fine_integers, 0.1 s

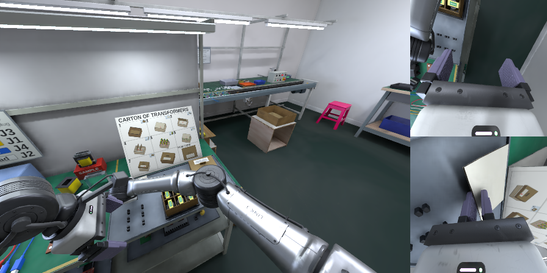R 744 -83 41, 53 -19 -83, 78 -27 57, 13. L 485 -9 253, -4 -41 -91, -97 24 -6, 94. Base. Camera 225 -61 610, 61 -57 -55, -69 -73 0
74410,-8325,4083,21265,15166,4657,1302,48536,-946,25344,17202,-22282,4422,9400,0,0,0

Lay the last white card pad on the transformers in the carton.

74562,-8408,5021,20482,14592,5338,1219,48520,-942,25343,17202,-22282,4419,9400,0,-2,-1
